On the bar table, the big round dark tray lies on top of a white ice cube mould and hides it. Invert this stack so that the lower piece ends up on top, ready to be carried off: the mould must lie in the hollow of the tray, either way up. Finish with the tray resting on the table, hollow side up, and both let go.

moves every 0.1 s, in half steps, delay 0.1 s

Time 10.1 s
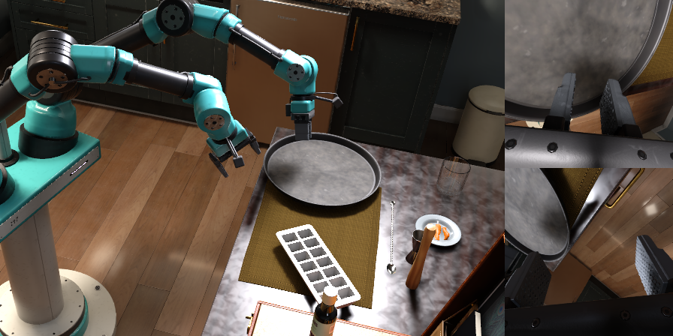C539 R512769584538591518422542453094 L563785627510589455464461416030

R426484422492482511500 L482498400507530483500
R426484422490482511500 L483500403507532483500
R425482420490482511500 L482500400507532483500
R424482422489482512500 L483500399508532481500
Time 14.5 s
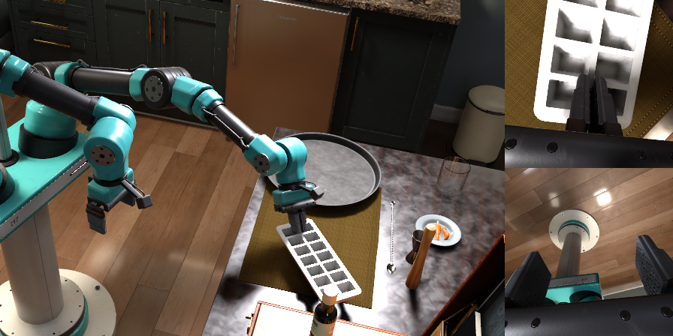C539 R445754514500600500453500412094 L556792548522582447408500461004

L497472501
L499486502
L500494500
hold
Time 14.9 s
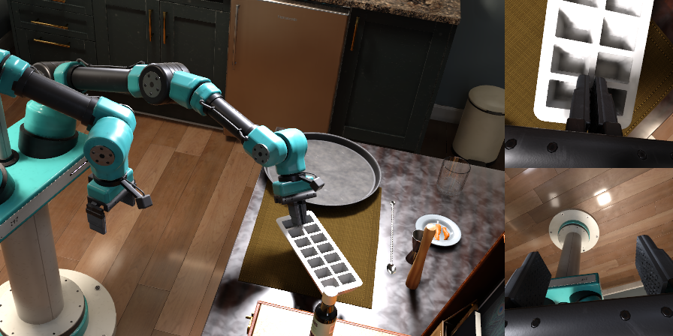C539 R445754514500600500453500412094 L556788548522582447408500461004

hold
L503500515
L505500534
L510498559
L511500578
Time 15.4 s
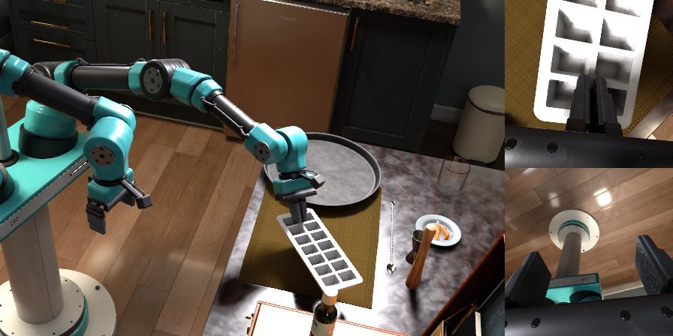C539 R445754514500600500453500412094 L556789553522582447408500461004

L513498595
L514498602
L514498602
L515500601
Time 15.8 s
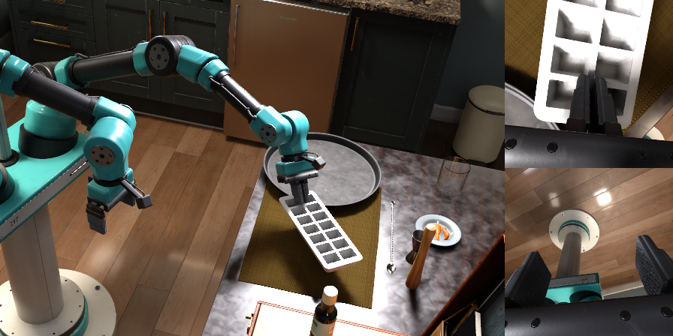C539 R445754514500600500453500412094 L559788574522582447408500461004

L514500602
L514498602
L514498602
L514498602
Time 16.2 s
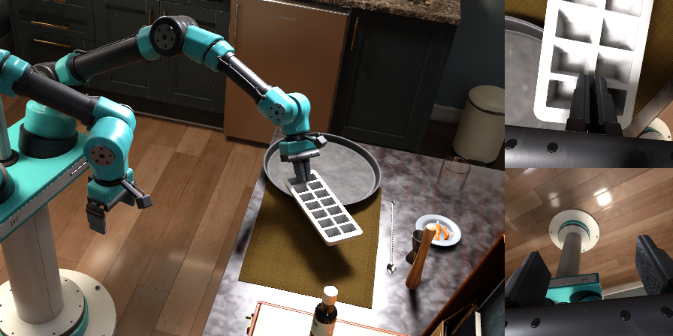C539 R445754514500600500453500412094 L563788596522582447408500461004

L514498602
L516498603
L516500603
L515500601
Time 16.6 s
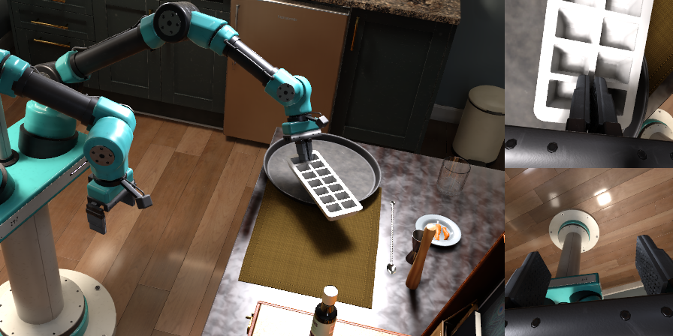C539 R445754514500600500453500412094 L566788618522582447408500461004

L515500601
L514500602
L513512586
L509528564
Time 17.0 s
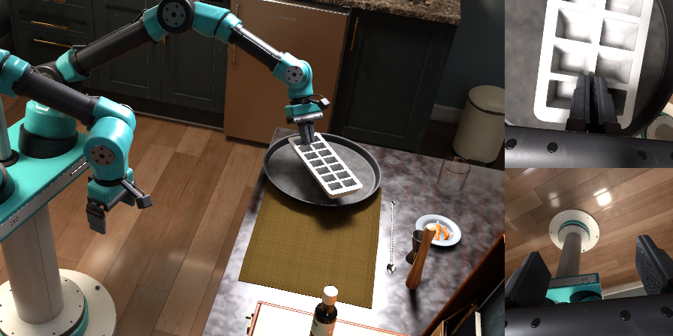C539 R445754514500600500453500412094 L569788640522582447408500461004

L506538532
L501542512
L500536500
L500526500
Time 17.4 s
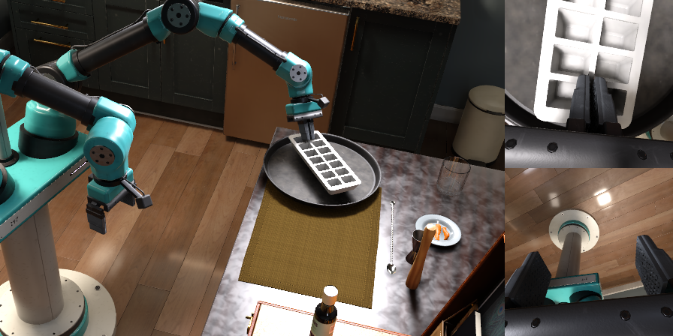C539 R445754514500600500453500412094 L570797646522582447408500461004

L500514500
hold
hold
hold
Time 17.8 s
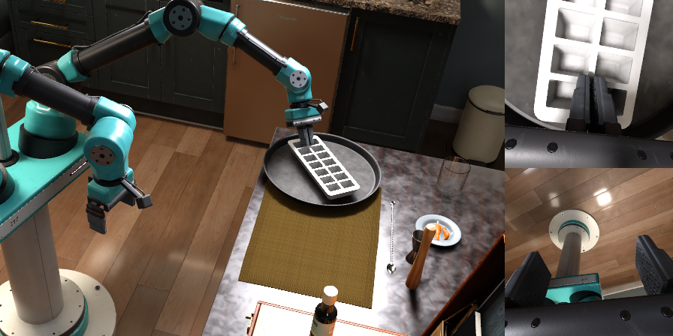C539 R445754514500600500453500412094 L570799646522582447408500461004

L500500500500500500517
hold
hold
hold
